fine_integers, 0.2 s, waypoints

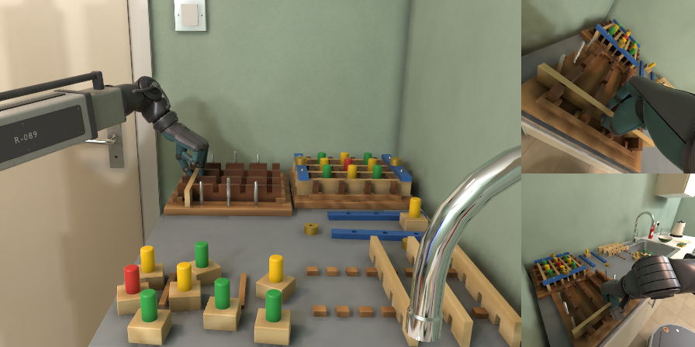R 552 368 979, 0 0 -100, 95 -30 0, 0, tips 16 40 121, 16 62 122, 7 32 70, -8 29 64, -17 31 56. Base. Camera 395 -814 1338, 26 92 -29, 96 -27 1
55211,36790,97933,25314,18590,37,0,1553,3953,12129,1578,6215,12217,698,3203,6996,-765,2882,6374,-1708,3121,5627,0,0,0

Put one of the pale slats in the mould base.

55208,36819,97952,25302,18619,27,0,1550,3850,12135,1578,6315,12217,697,3217,7050,-861,2882,6375,-1625,3070,5759,7,-22,-1
